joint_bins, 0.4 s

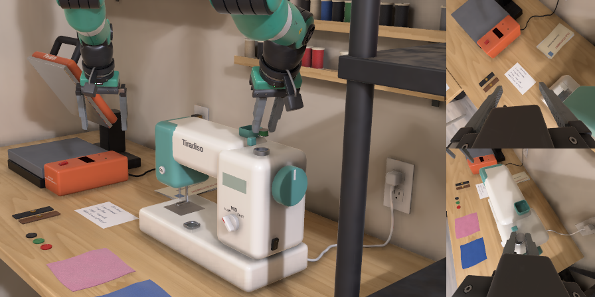R joints -20 -24 104 23 -50 -41, 215 -44 317, 38 46 -80, 77 -63 0, 19. L joints 45 -8 80 0 -48 -4, 214 414 245, 29 28 -91, 66 -75 -2, 80. Torso joints 631. Base. Camera -707 -711 598, 74 61 -28, 64 -77 0

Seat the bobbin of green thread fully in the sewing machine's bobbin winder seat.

126 129 127 126 128 131 46 128 128 128 128 128 128 255 128 128 128 128
